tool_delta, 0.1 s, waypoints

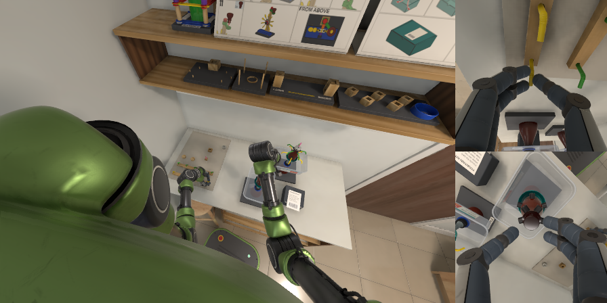R 190 696 339, 0 100 -1, -91 0 -42, 32, tips 0 -25 145, 12 24 147, -12 24 147. L -132 962 395, 33 94 0, 24 -8 97, 3, tips 0 10 146, 12 -9 147, -12 -9 147. Base. Camera 1019, 0 83 55, 100 0 0

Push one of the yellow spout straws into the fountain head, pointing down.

R500500500500500500501t500501500i500500500m500500500 L500501500500500500497t500491495i500507496m500506497 B499500500
